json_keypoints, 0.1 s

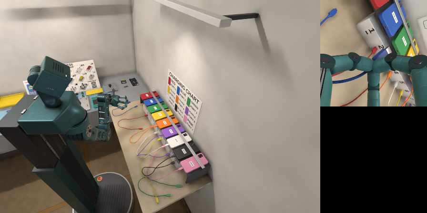R 245 465 166, 76 33 -55, 60 -69 41, 0, tips 0 -9 137, 5 3 135, -8 5 137. Base. Camera 445 -524 1016, 5 74 -67, 100 -4 3
{"arm": {"points": [153.3, 424.5, 232.9, 238.7, 471.5, 162.2, 250.8, 457.6, 170.5], "thumb": [0.0, -9.3, 136.6], "index": [5.3, 3.0, 134.7], "middle": [-8.5, 4.9, 136.8]}, "base": [0.0, 0.0, 0.000]}

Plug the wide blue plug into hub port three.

{"arm": {"points": [178.2, 385.6, 209.0, 263.4, 433.3, 138.1, 278.2, 415.9, 148.7], "thumb": [0.0, 6.6, 123.5], "index": [-11.7, -6.9, 118.5], "middle": [11.5, -6.1, 117.8]}}
